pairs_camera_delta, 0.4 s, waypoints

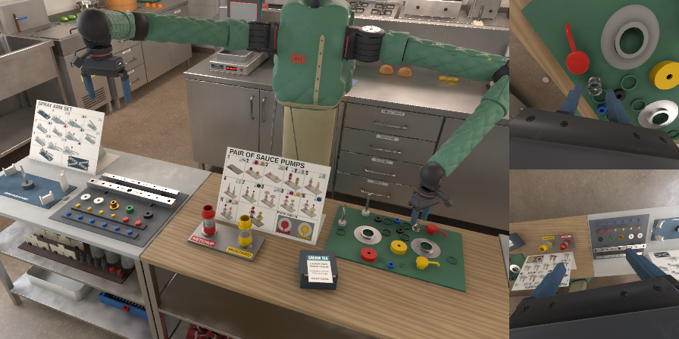R -437 -220 1165, 0 83 55, -97 -14 20, 110. L 635 192 1494, 0 83 55, -90 24 -37, 44. Base. Camera 1044, 0 -84 -55

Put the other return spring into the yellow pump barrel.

R: position x=+0 y=+1 z=+0 | L: position x=+0 y=+10 z=+7 rotation rx=+0.0 ry=+0.0 rz=+0.1 | base forward=+0 left=+0 turn_left=+0.0
